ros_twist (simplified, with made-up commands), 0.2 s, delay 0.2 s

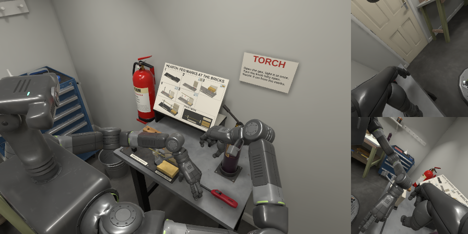R 426 -248 292, 0 26 -96, 18 95 26, 29, tips 15 16 124, 15 77 125, 6 44 74, -10 40 66, -21 39 59. L 369 -196 71, 0 0 -100, 30 95 0, 96, tips 15 9 124, 23 -102 125, 6 -103 125, -10 -40 66, -21 -39 59. Base. Camera -90 -452 867, 66 45 -61, 55 -83 -2

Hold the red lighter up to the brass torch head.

right_twist: {linear: {x: 0.002, y: -0.003, z: -0.001}, angular: {x: 0.00, y: 0.00, z: 0.00}}
right_gripper: {position: 0.029}
right_thumb: {thumb_x: 0.000, thumb_y: 0.000, thumb_z: 0.000}
right_index: {index_x: 0.000, index_y: 0.000, index_z: 0.000}
right_middle: {middle_x: 0.000, middle_y: 0.000, middle_z: 0.000}
right_ring: {ring_x: 0.000, ring_y: 0.000, ring_z: 0.000}
right_little: {little_x: 0.000, little_y: 0.000, little_z: 0.000}
left_twist: {linear: {x: 0.001, y: -0.001, z: 0.000}, angular: {x: 0.00, y: 0.00, z: 0.00}}
left_gripper: {position: 0.096}
left_thumb: {thumb_x: 0.000, thumb_y: 0.000, thumb_z: 0.000}
left_index: {index_x: 0.000, index_y: 0.000, index_z: 0.000}
left_middle: {middle_x: 0.000, middle_y: 0.000, middle_z: 0.000}
left_ring: {ring_x: 0.000, ring_y: 0.000, ring_z: 0.000}
left_little: {little_x: 0.000, little_y: 0.000, little_z: 0.000}
cmd_vel: {linear: {x: 0.047, y: -0.241}, angular: {z: 0.14}}
